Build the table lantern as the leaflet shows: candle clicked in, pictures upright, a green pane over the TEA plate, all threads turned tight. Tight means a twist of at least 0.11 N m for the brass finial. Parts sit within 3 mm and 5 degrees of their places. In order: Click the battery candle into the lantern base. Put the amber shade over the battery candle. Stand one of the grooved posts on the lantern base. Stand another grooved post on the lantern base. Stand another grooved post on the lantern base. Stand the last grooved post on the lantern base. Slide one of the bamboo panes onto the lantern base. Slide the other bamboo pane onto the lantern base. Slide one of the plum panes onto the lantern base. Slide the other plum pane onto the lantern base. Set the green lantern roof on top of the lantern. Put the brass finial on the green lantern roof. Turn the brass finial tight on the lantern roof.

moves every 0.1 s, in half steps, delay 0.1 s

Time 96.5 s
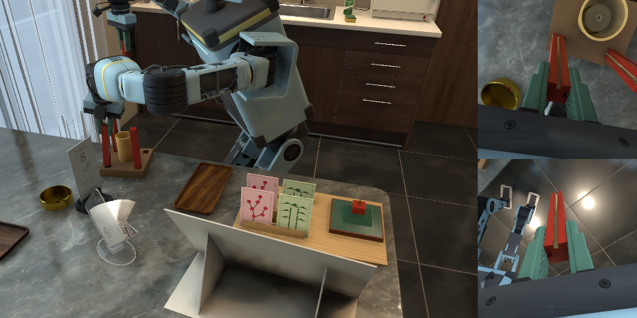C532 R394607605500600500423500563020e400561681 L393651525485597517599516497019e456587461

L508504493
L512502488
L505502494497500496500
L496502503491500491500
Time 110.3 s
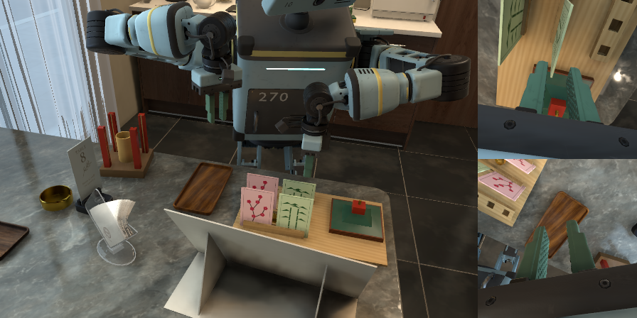C532 R486606466499600500415499448022e415563496 L546649472500600501523499597022e622578473

hold
hold
L488514501
L478530505
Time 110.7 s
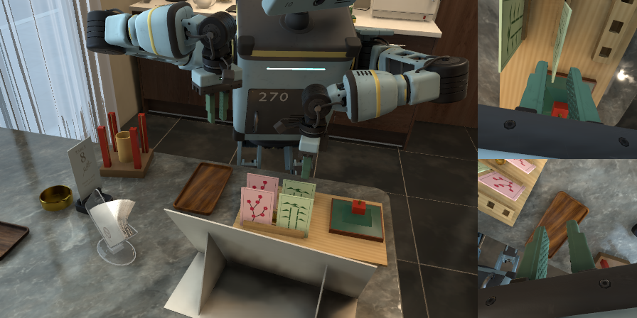C532 R486606466499600500415499448022e415563496 L545650472500600500525500597022e621579472

L480546506
L489556504e483522494
L497550501e488520497
L500534500e495518497
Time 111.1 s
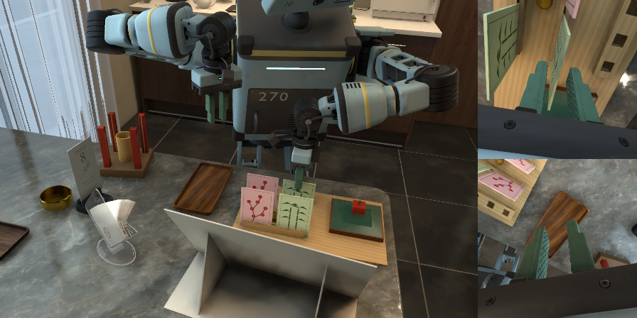C532 R486606466499600500415499448022e415563496 L542660473500600500525500597022e617583471

L500518500e496514498
L500506500
hold
hold
